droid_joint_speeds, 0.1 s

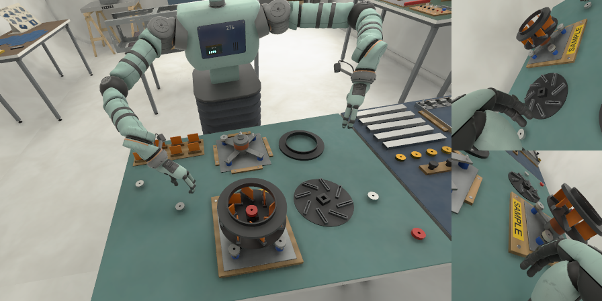R joints 60 52 -55 71 110 -60 -19, 596 -219 64, -1 0 -100, 57 82 -1, 47, tips 13 9 104, 20 69 106, 5 70 105. L joints 55 82 -50 100 104 -57 15, 531 331 172, 0 0 -100, -86 51 0, 48, tips 12 -9 104, 20 -69 105, 5 -69 106. Torso joints 255. Base. Camera 1098 -89 644, -74 3 -67, 13 99 -10

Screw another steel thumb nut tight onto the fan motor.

[0.14, -0.50, 0.22, -1.23, 0.43, -0.41, -1.01, 0.41, 0.000, 0.000, 0.000, 0.000, 0.000, 0.000, 0.000, 0.000, 0.000, 0.00, 0.02, 0.00, 0.03, -0.01, 0.01, 0.02, 0.41, 0.000, 0.000, 0.000, 0.000, 0.000, 0.000, 0.000, 0.000, 0.000, 0.000, 0.000, 0.000, 0.00]
